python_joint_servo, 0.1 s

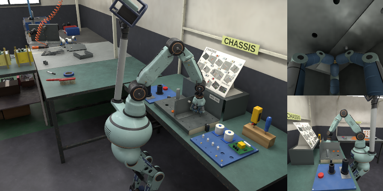R joints 16 26 116 33 26 -140, 437 -84 36, 16 15 -97, -11 98 14, 6, tips 0 -11 131, 10 4 131, -11 5 132. Torso joints 251. Base. Camera -631 -1295 961, 40 80 -45, 90 -44 0
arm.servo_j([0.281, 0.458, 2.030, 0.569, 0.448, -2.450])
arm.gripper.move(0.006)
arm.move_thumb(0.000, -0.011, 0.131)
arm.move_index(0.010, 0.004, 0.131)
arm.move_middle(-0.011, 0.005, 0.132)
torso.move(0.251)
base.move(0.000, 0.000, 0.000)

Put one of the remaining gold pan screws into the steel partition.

arm.servo_j([0.276, 0.462, 2.024, 0.566, 0.447, -2.442])
arm.gripper.move(0.000)
arm.move_thumb(0.000, -0.009, 0.131)
arm.move_index(0.008, 0.005, 0.130)
arm.move_middle(-0.007, 0.004, 0.130)
